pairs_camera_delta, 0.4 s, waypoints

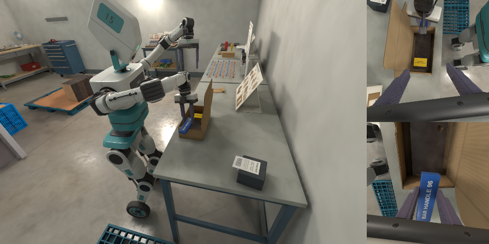R 31 -4 1007, 12 93 35, 90 5 -44, 42. L 38 -359 1092, 3 98 22, -100 1 10, 92. Base. Camera 699, -6 -82 -57

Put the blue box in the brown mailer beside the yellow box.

R: position x=+28 y=-63 z=+91 rotation rx=+0.0 ry=-5.6 rz=-3.9 grip=-10 | L: position x=+0 y=+0 z=+0 rotation rx=-0.1 ry=+0.0 rz=+0.0 | base forward=+0 left=+0 turn_left=+0.0
